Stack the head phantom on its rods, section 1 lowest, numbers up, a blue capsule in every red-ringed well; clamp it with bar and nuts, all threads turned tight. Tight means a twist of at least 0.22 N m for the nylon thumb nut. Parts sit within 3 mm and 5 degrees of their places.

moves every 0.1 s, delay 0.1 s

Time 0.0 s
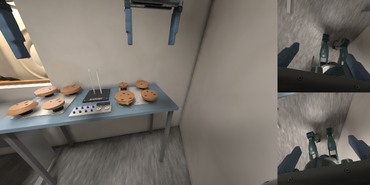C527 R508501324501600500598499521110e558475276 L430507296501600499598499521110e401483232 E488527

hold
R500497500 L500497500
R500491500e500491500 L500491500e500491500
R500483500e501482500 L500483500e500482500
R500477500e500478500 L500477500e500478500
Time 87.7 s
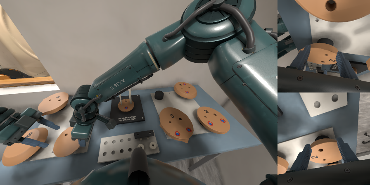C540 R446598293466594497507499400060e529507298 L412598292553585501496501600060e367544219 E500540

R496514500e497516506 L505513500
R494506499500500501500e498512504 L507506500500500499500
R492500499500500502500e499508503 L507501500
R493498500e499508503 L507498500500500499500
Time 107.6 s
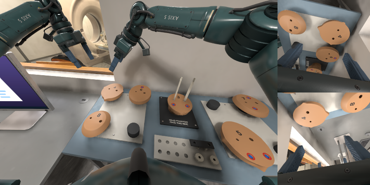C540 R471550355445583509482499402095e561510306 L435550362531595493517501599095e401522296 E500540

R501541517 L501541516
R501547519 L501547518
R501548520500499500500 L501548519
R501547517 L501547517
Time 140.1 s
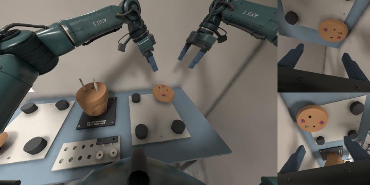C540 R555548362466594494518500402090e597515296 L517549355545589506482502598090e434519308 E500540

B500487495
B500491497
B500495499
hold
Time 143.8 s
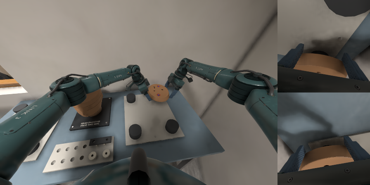C540 R549608376466594493518499402090e585544307 L517609370545589507481502598090e441551311 E500540

R481456488 L497455489501502498500
R471457480500500503500 L487455481
R463464471499500504500 L478463472500502498500
R458468467 L473468468
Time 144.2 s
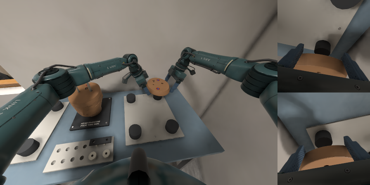C540 R544592372466594494517500402090e590535305 L512593366545589507481501598090e432542310 E500540

R458470466 L472470467500502498500e455485486
R457470465500500503500e505480493 L471470466e456484483
R457470464500500504500e502480494 L470471465500503498500e459486481
R457471464499500504500 L470471466
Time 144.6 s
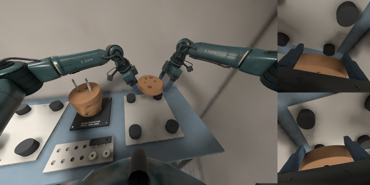C540 R528578356465594494516500401091e595525300 L495579351545589507482501598090e407534302 E500540

R458471465 L470471466
R457471465499500503500 L469471466
R457472465500500504500 L468472467500503499500
R456475467500500504500 L467476469
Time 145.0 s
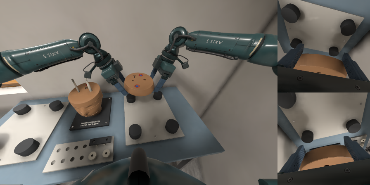C540 R512567341464593494515499401091e593517300 L479567337545589507484501599090e391530290 E500540

R453478469 L464479470
R449482471499500503500e474483505 L460484473499502498500
R446486474499500504500 L456487476499503499500
R445491478500500504500 L455492480
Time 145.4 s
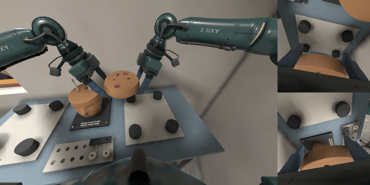C540 R496559330462592494513499401091e586512301 L463559326545589506485501599090e381530279 E500540

R443495481500500504500 L453496482500502499500
R441497482500500504500 L452499484500502499500
R441499483500500505500 L451501485
R444499484500500505500e457497503 L454501486500502499500
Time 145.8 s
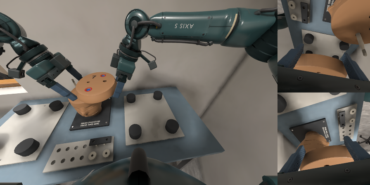C540 R471558320460591494512499401091e565508304 L438558318545589505487501599090e370535257 E500540

R448499486500500504500e458497500 L458500487
R458498488e467499499 L468500490500502499500
R470498492500500504500e477501499 L480500493
R483498495 L493499496
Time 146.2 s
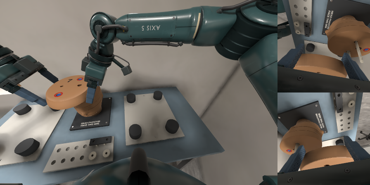C540 R455559316458591494511499401091e553507304 L422558314545589505488501599090e367537248 E500540

hold
R495497499500499502500
hold
hold
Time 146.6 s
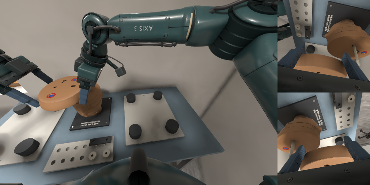C540 R451558315457590494511499401091e550507304 L418558313544589505488501599090e367538246 E500540

R494498508 L503499509
R492498519 L502499520
R490498531500500501500 L500500532500502498500
R489497540 L499499541e509493531
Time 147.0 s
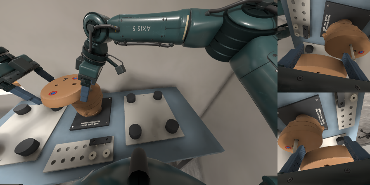C540 R451558319457590494511499401091e548509305 L418558317544589505488501599090e367537249 E500540

R488497543501499501500 L498499544e512492535
R489498540 L499500541501501498500e513492533
R491503528501500501500 L501505529
R493508516 L503508518501501498500
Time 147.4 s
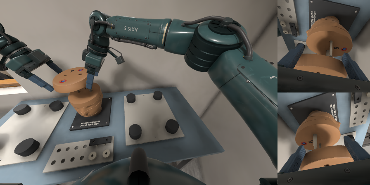C540 R447558337458591494511499401091e537515305 L415559335546589504489501599090e372534263 E500540

R494512507 L504511508
R495514501 L505514502
R495518498 L505518500
R495523498 L505523500
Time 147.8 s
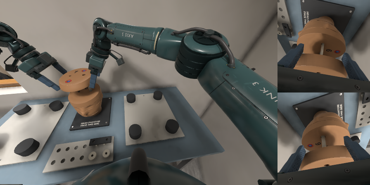C540 R447563342458591495511499401090e534519305 L414564339546589505489501599090e373535266 E500540

R495525499 L505525500
R495525498 L505525499
R495519498 L505519499
R495513498 L505512499
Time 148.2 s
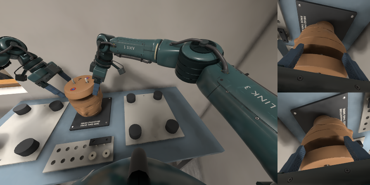C540 R447575342458591495511499401091e535525307 L414576339546588505489501599090e372539264 E500540

R495506498 L505506499
hold
hold
R499500499500500501506 L501502499500501499507
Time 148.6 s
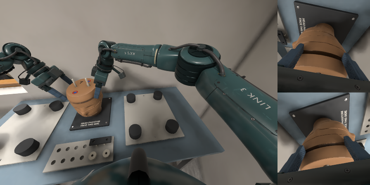C540 R446578342458591495511499401091e535526308 L414578340547588505488501599090e372539264 E500540

R503500500500500500500 L498501499
R506499501 L494500499500500500500
R508496501 L493496500501499501500
R507488501500501500500 L494487500
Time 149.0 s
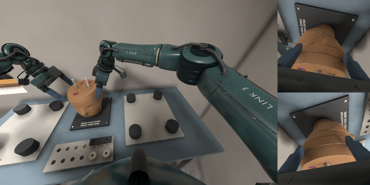C540 R448577342458591495511499401097e537526308 L412578339547588504489501599097e372540264 E500540

R505478501 L496477500
R505467499500501499500 L498467499500501500500
R508461497500503499483 L502461499499503501483
R513467490500507500500 L512466498500508502500
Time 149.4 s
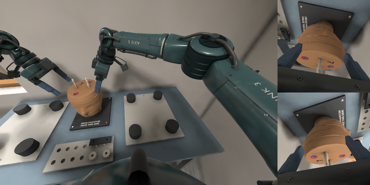C540 R451564341459591496508499400091e540519307 L411565339546589504490501600092e373536266 E500540

R519476483500512500500e530471495 L523476498500512503500
R523482478500515500500e535469492 L530483497500515504500e511488519
R524486476499516500500e534471490 L533485497501517504500e513487520
R524488475499517500500 L534486497501518504500
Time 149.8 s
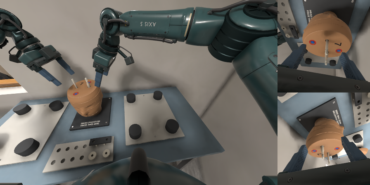C540 R461555333459591505487499401080e554506304 L423556338542591495512500599080e377531274 E500540

R525488475499518499500 L535487497500518504500
R525488475499517499500 L533487497500517504500
R522489477500515499500 L530487498501516503500
R517491483500512499500 L523491498500512502500
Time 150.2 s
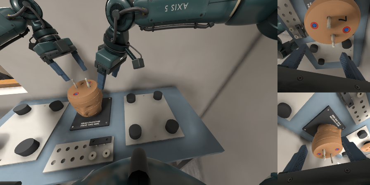C540 R470551324462591514465499406080e563497298 L436551337535593487535500594080e384528282 E500540

R511494488499508500500 L516494499500508502500
R505498494499504500500 L507497500500504501500
R502499498
hold
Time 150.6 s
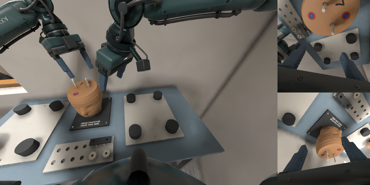C540 R475549319464592518455499411080e568491293 L442548337531594483545501589080e389526287 E500540

hold
hold
B500503503
B500507507
B500512513
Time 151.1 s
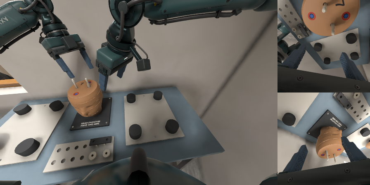C540 R475549319464592517455499411080e567491293 L442548337531594483545501589080e387526286 E500540

B500516518
L500500500 B499521522
B499525526
B499528530
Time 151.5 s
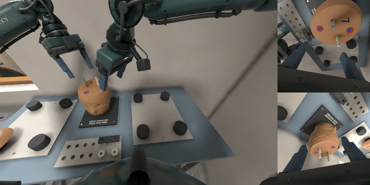C540 R475549319464592517455499411080e568491293 L442548337531594483545501589080e388526287 E500540

B499530533
B499533536
B499535538
B498537540
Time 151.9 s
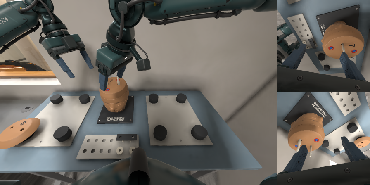C540 R475549319464592517455499411080e565491294 L442548337531594483545501589080e386526285 E500540

B498537540
B498536539
B499535538
B499534537
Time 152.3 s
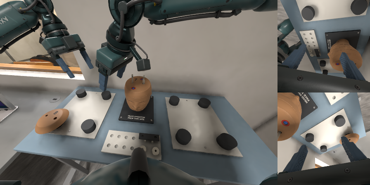C540 R475549319464592517455499411080e565491294 L442548337531594483545501589080e386526285 E500540

B499532536
B499529532
B499527529
B499523525
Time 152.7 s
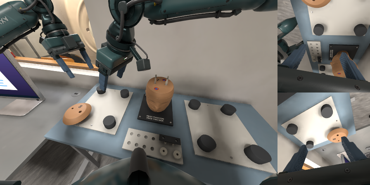C540 R475549319464592517455499411080e568491293 L442548337531593483545501589080e389526287 E500540

B499519521
B500515516
B500510511
B500505505
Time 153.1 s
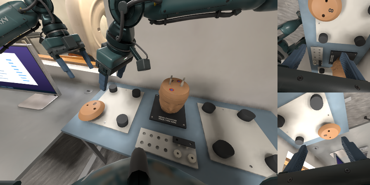C540 R475549319464592517455499411080e568491293 L442548337531593483545501589080e389526287 E500540

hold
hold
hold
hold
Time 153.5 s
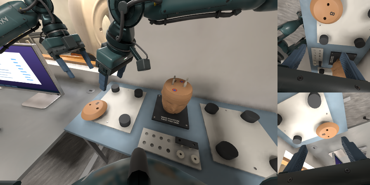C540 R475549319464592517455499411080e568491293 L442548337531594483545501589080e389526287 E500540

hold
R495509502 L495509502
R488519504 L488519504
R480531507 L480532507
